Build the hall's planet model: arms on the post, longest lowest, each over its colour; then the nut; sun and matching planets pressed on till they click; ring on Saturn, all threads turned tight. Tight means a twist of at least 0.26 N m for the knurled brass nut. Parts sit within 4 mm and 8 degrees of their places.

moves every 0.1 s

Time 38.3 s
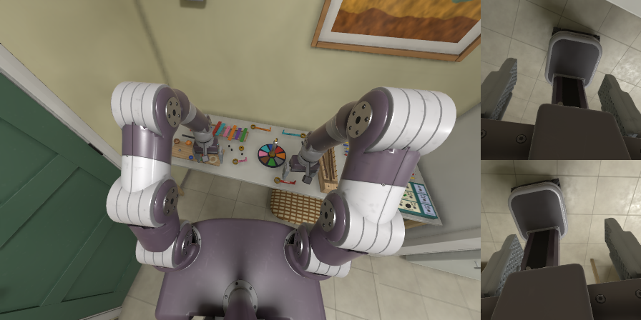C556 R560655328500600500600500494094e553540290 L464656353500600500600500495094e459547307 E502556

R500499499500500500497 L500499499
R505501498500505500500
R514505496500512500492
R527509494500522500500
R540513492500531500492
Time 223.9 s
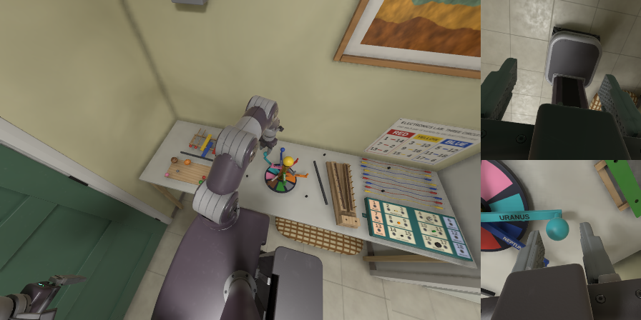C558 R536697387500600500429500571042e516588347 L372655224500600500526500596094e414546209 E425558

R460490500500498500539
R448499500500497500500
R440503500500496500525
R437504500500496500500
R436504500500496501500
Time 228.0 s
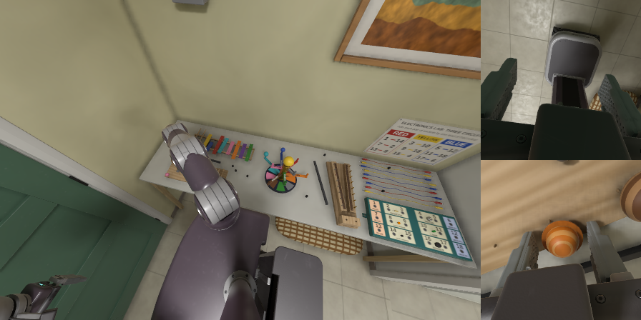C558 R415727386500600500414500551057e440617347 L373656224500600500526500596094e415546209 E425558

hold
hold
R500499499
R499499499500500500460
R500499499500500500460
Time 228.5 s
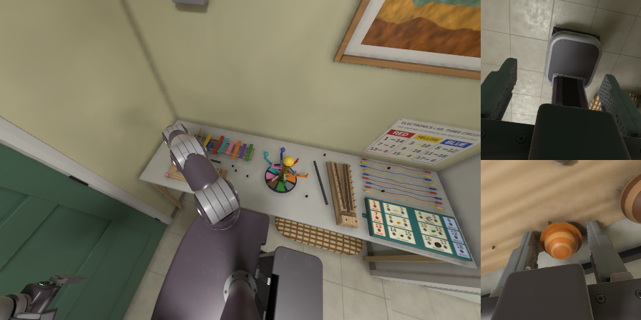C558 R415727386500600500414500551057e440618347 L372656224500600500526500596094e415546209 E425558

R500498499500500500460
R501498499500500500490
R501498499500500500490
R501499499500500500490
R500497499
R500489499
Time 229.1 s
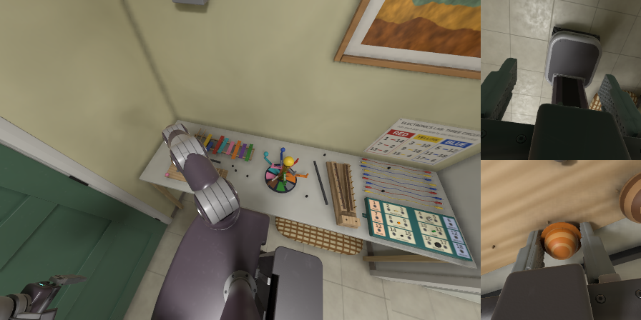C558 R415727386500600500414500551043e440618347 L372656224500600500526500596094e415546209 E425558

R501480499
R504469499
R508461499
R522460499500500500500
R535462499500499500500
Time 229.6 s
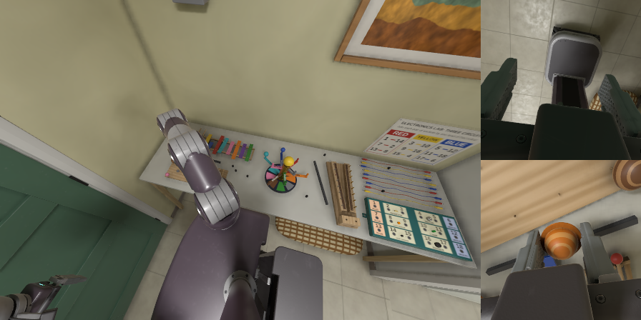C558 R421709386499600501414499551043e443600348 L373656224500600500526500596094e415546209 E425558

R545465498
R551467498
R553467498
R553467498499499499500
R553468498
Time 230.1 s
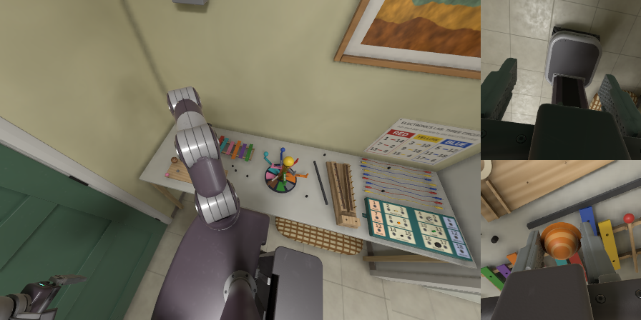C558 R447692385499600500413499550043e459579347 L372656224500600500526500596094e415546209 E425558

R553468498
R553467498500499499500
R553467498
R553468498
R552469498
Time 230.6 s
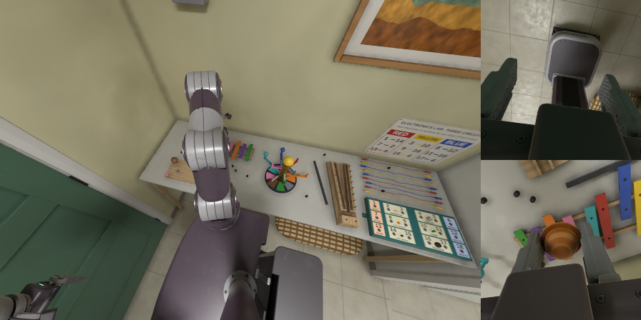C558 R474675384499600501413499549043e477564342 L372656224500600500526500596094e415546209 E425558

R547471497499499499500
R541475498
R530482498
R519488499
R510493499
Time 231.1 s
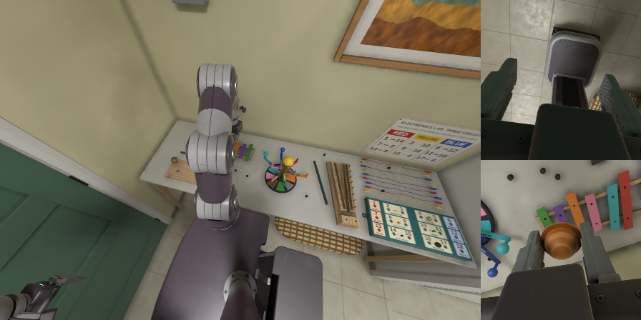C558 R490665383500600500412500548043e486557337 L372655224500600500526500596094e414546209 E425558

hold
hold
hold
B498500500
B492500500
B483500500
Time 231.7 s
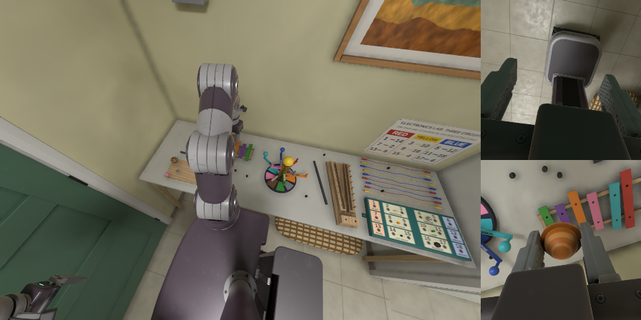C558 R491665383500600500412500548043e488557336 L373656224500600500526500596094e416546209 E425558

B473500500
B464500500
B456501500
B449501500
B443501500
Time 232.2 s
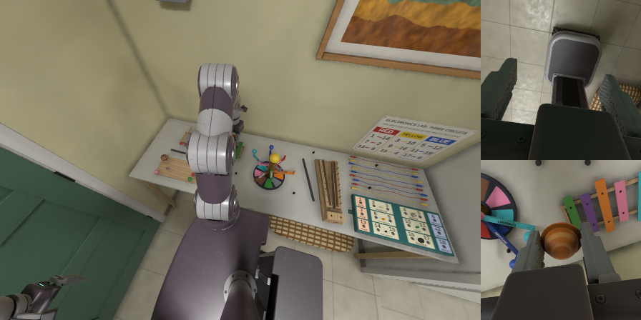C558 R491665383500600500412500548043e488557336 L373655224500600500526500596094e416546209 E425558

B438500500
B434501500
B432501499
B431501499
B430500500
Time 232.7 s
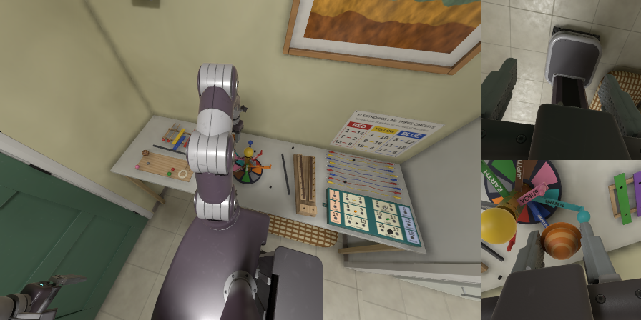C558 R491665383500600500412500548043e487557336 L372655224500600500526500596094e415546209 E425558

B431500500
B434501500
B438501500
B443501500
B449500500
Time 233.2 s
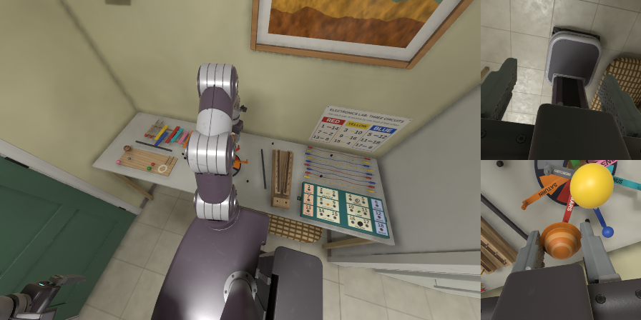C558 R490665383500600500412500548043e486557337 L372655224500600500526500596094e414546209 E425558

B456500500
B465500500
B473501499
B482501500
B491500500
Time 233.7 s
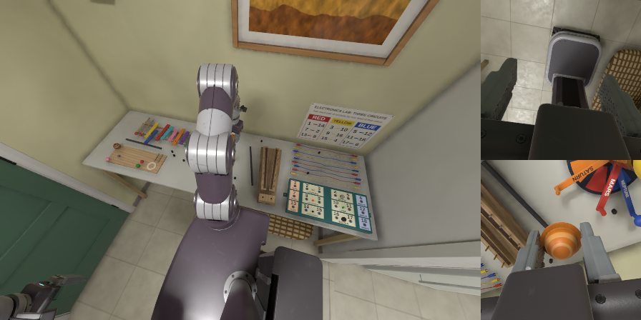C558 R490665383499600500412500548043e486557336 L372655224499600500526500596094e414546209 E425558

hold
hold
hold
hold
hold
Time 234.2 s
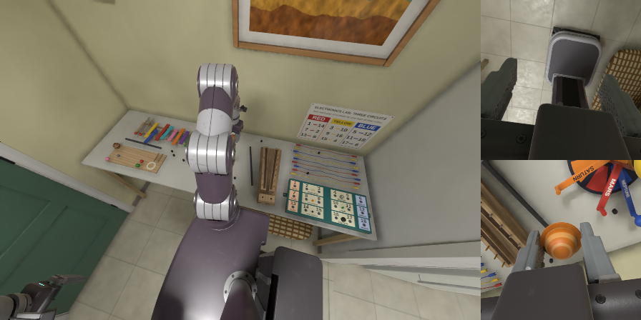C558 R491665383500600500412500548043e487557336 L372656224500600500526500596094e415546209 E425558

hold
hold
hold
R500507498
R499517496
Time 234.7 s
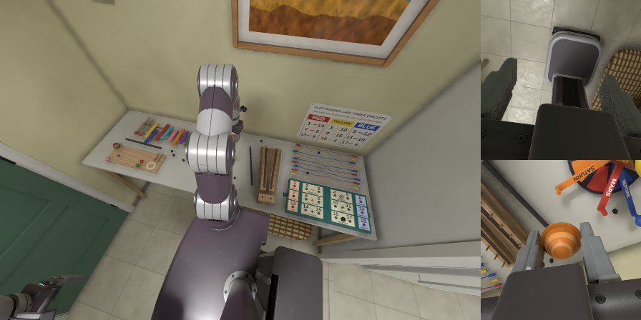C558 R491666383500600500412500548043e487558337 L372656224500600500526500597094e415546209 E425558

R499529493
R498538492
R498542491
R498540491
R499530493
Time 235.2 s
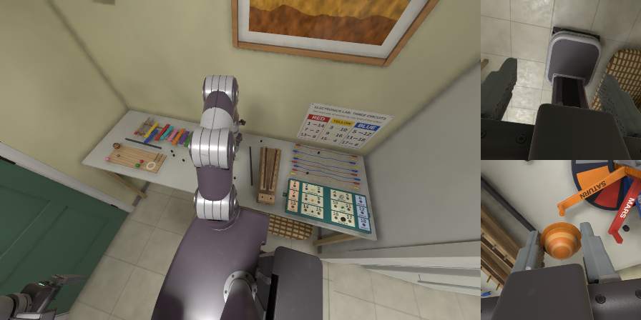C558 R489686380500600499412500548043e487569344 L372655224500600500526500596094e415546209 E425558

R500518495
R500508497
hold
hold
hold
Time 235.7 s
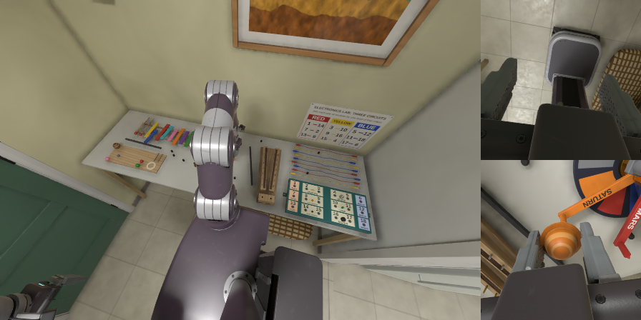C558 R489692379500600500412500548043e487573346 L372656224500600500526500597094e415546209 E425558

R502508503
R504517507
R504522507
R502522506
R501517502
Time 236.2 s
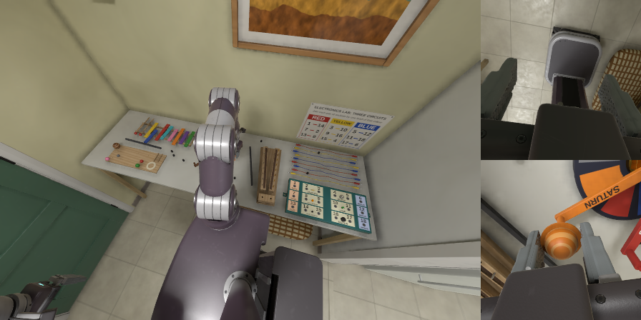C558 R490702382500600499412500548043e488581350 L372655224500600500526500596094e415546209 E425558

R500510499
R500504499
hold
hold
hold
R500502499
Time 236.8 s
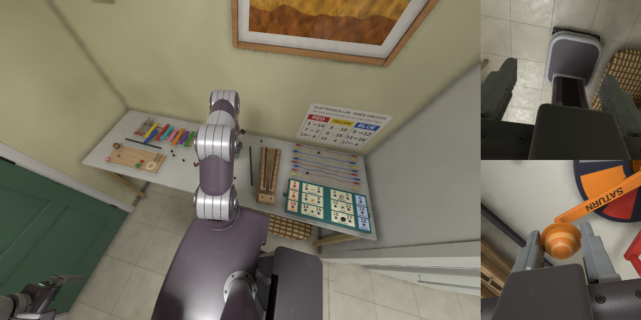C558 R490704382500600500412500548043e488584351 L372655224500600500526500596094e415546209 E425558

R500504499
R500506499
R500509499
R500509499500500500500
hold
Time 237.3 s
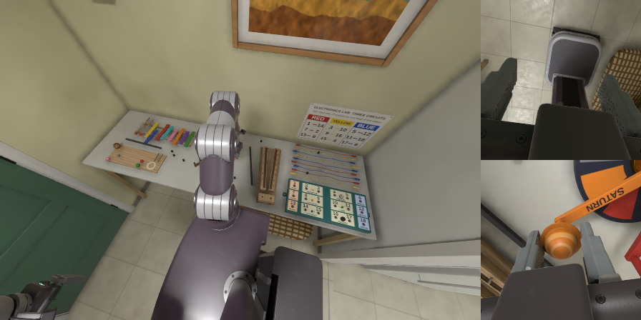C558 R490704383500600500412500548043e488585353 L372656225500600500526500596094e414546210 E425558

hold
R500506499
R500504499
R500502499
R500500499500500500513
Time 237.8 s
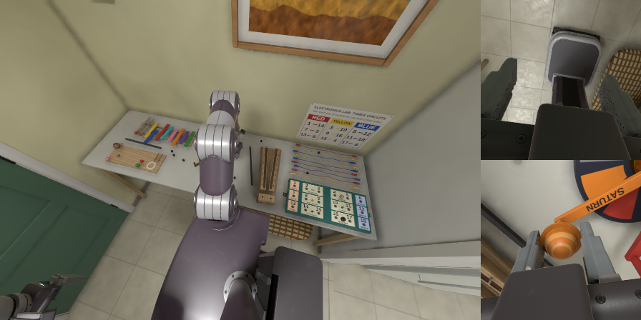C558 R490704382500600500412500548044e488585352 L372655225500600500526500596094e415546209 E425558

R500499499
hold
hold
R500497498
R500489499
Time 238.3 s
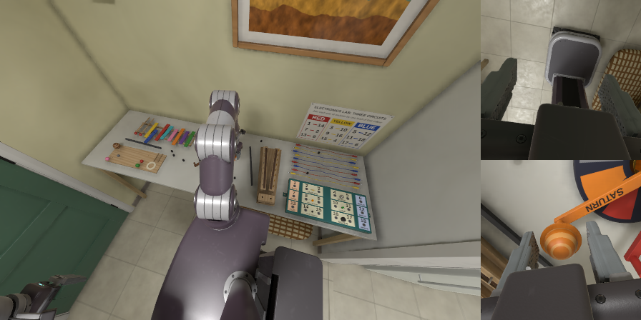C558 R490704382500600500412500548056e488584352 L372655224500600500526500597094e415546209 E425558

R501478499500500500503
R500463499
R498451499500501500518
R495443499500503500500
R490441499500506501513
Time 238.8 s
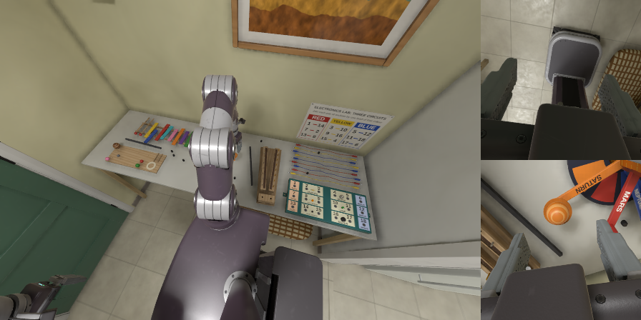C558 R489680382500600501414500551089e486568344 L372656224500600500526500596094e415546209 E425558

R478448499500513502500
R466458499500519502504
R452471500501527502500
R441482500501533503500
R435492499500535504500
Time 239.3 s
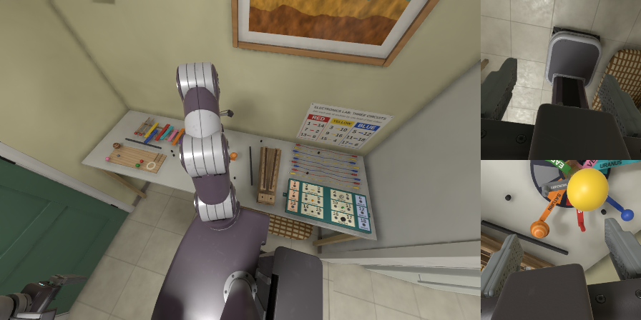C558 R466664383498600504445496584094e476556335 L372655224500600500526500596094e415546209 E425558

R434497499500536505500
R435499499501537506500
R435499498500537506500
R435498498500536506500
R435499498500536506500
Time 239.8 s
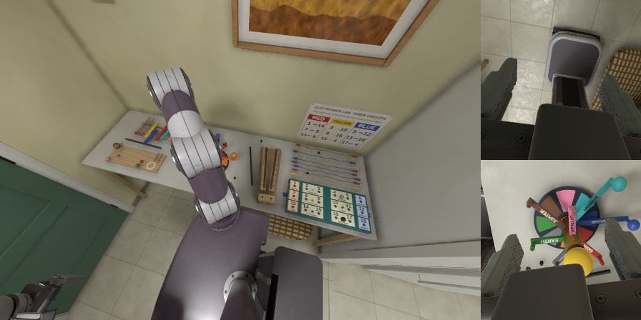C558 R431663383493599508510493599094e459559334 L372656224500600500526500596094e415546209 E425558

R435503499499536507500
R436509499499535507500
R442522499499532507500
R451536498499527506500
R466549499499519505500
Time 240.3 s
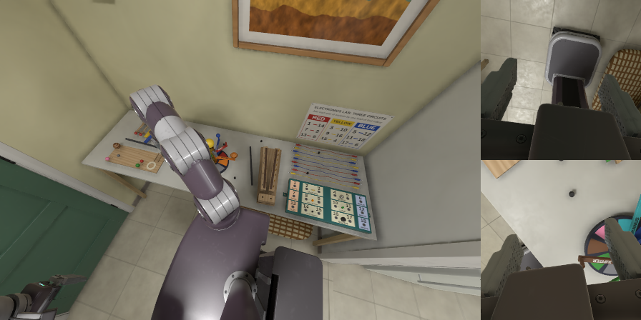C558 R402675384490599511563498578094e442572336 L372656224500600500526500596094e415546209 E425558

R479557499500512503500
R489558498500507502500
R493552498500504502500
R496539498501503502500
R498526498
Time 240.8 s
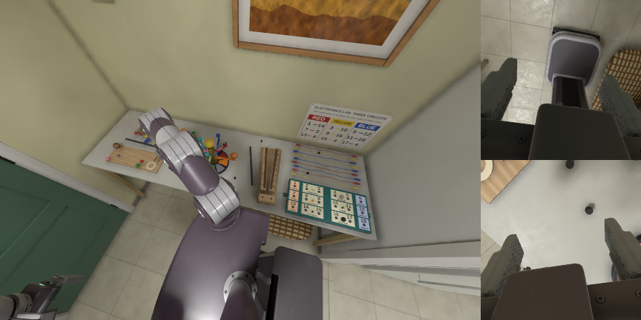C558 R396700384489599512571500571094e435593340 L373656224500600500526500596094e415546209 E425558

R499513498
R500503499
hold
hold
B502500500
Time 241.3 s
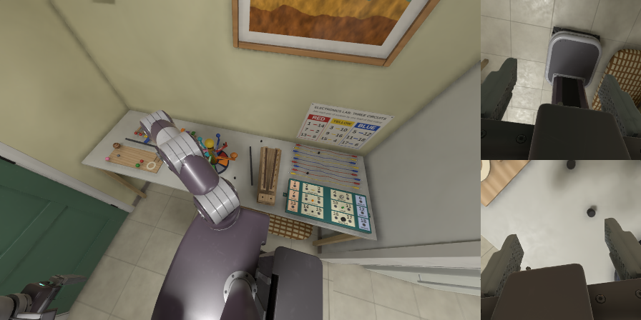C558 R396703384488598512571500571094e434596341 L373656224500600500526500596094e415546209 E425558

B507500500
B515500500
B523500500
B531499499
B538499499
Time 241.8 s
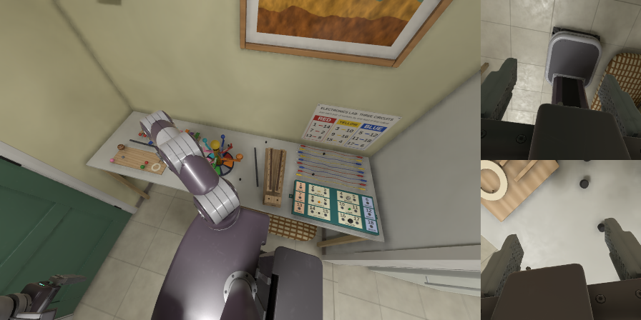C558 R395703384488598513571500571094e435597341 L372655225500600500526500597094e416546209 E425558

B544499500
B550500500
B555499499
B559499499
B561499500
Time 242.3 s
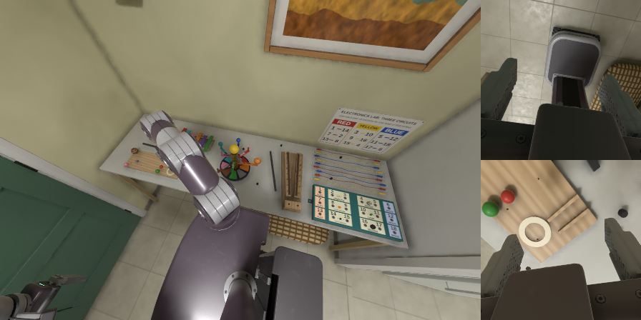C558 R396703384488598512571500571094e437597340 L372656224500600500526500596094e418546208 E425558

B563499500
B564499499
B565499499
B563499499
B561499500
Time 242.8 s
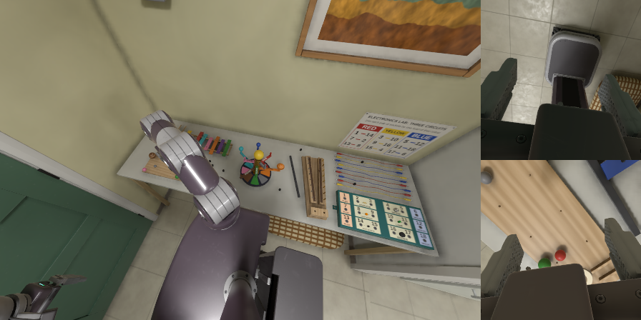C558 R396704384488599512571500571094e438596340 L373656224500600500526500596094e419546208 E425558

B558500500
B555500500
B549499499
B543499499
B537499500
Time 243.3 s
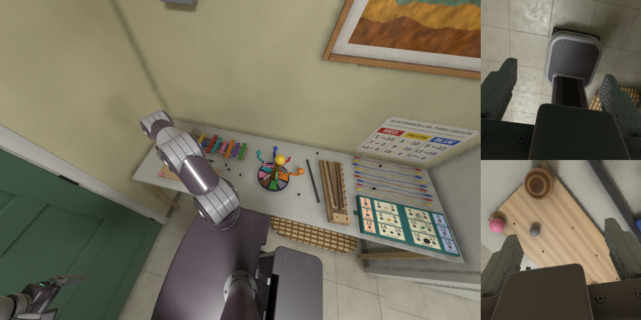C558 R397704384488599512571500571094e437596340 L373656224500600500526500596094e419546208 E425558

B530500500
B523500500
B515500500
hold
hold
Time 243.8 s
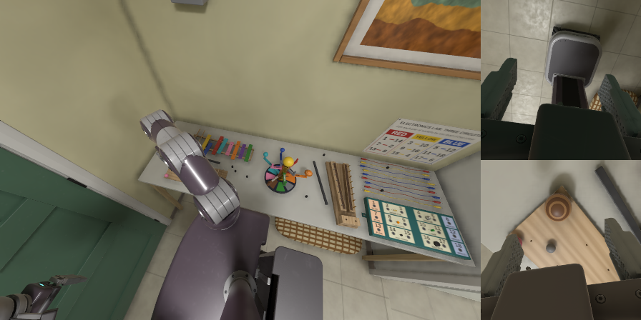C558 R397704384488599512571500571094e435596340 L374656224500600500526500596094e417545208 E425558

hold
hold
R499500499
hold
hold
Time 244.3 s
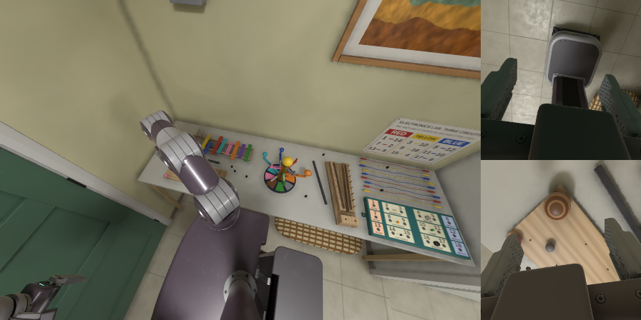C558 R396704384488599512571500571094e434597341 L373656224500600500526500596094e416546209 E425558

hold
hold
R498507501500500500484
R493518504500500500462
R490529505
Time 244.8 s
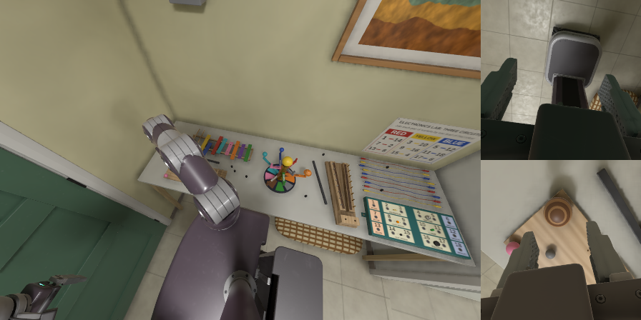C558 R394707385488599512571500570056e433601342 L372655224500600500526500596094e415546209 E425558

R490534505
R494533503501499501500
R498528501
R501521499
R501514498
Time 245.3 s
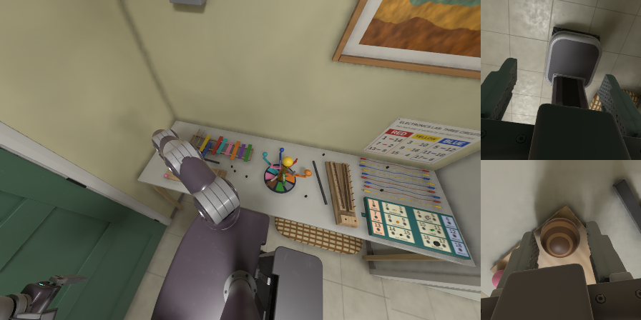C558 R392725387488598512570500571056e432620342 L373656224500600500526500596094e415546209 E425558

R500506499
R500501499
hold
hold
R501498499500500500460
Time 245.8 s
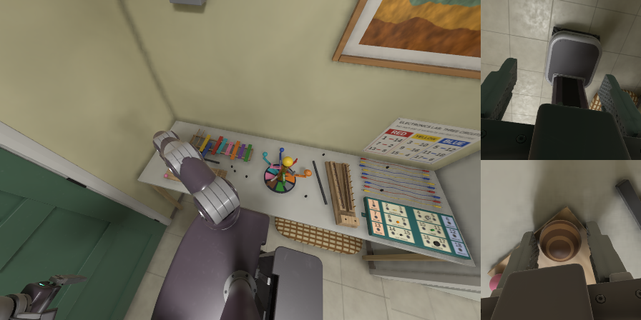C558 R392726387488598513570500571055e432622342 L373656224500600500526500596094e415546209 E425558

R501498499500500500460
R501499499500500500460
R500499499500500500490
R500499499500500500490
R501499499500500500490
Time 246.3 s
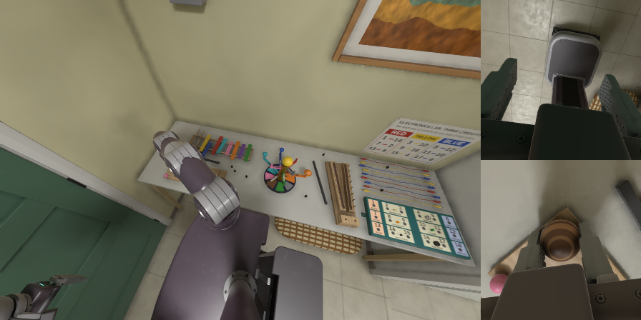C558 R392726387488598512570500571040e432622342 L373656224500600500526500596094e415546209 E425558

R501497499
R501489499
R501479499500501500500
R505468498499503500500
R511463495498507501500
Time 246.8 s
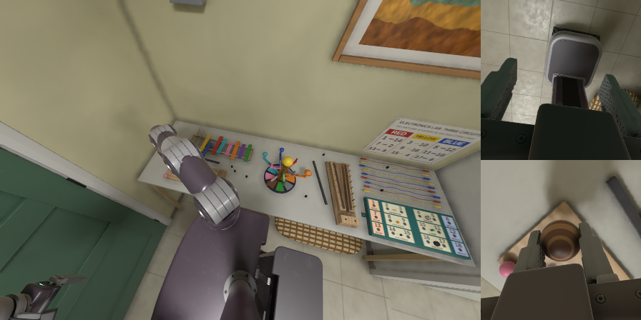C558 R393716387487598512573501569040e432613342 L373656224500600500526500596094e416546209 E425558

R525469491496517501500
R540479487494528501500
R552485484493536501500
R558488483492540501500
R561490483492541501500
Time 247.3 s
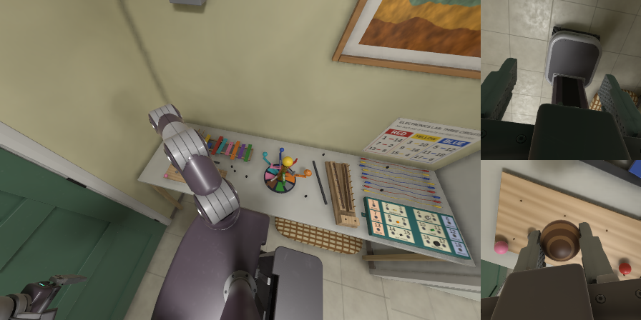C558 R417707379490599508598509516040e441592343 L373656224500600500526500596094e415546209 E425558

R563490485492540500500
R563491488493539499500
R563491490493539499500
R564491492494538499500
R564491493494537498500
